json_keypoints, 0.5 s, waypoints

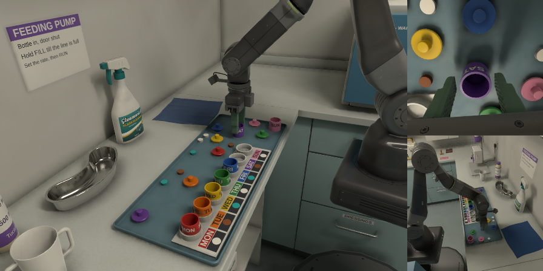R 483 69 919, 0 1 -100, 15 -99 -1, 49. Camera 72 831 1371, 51 -71 -49, -83 -56 -5
{"arm": {"points": [483.3, 68.4, 1038.7, 478.0, 103.2, 918.9, 488.4, 35.0, 918.5]}}

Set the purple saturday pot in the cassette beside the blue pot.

{"arm": {"points": [483.2, 68.7, 1039.3, 479.1, 96.0, 919.3, 487.5, 41.6, 919.3]}}
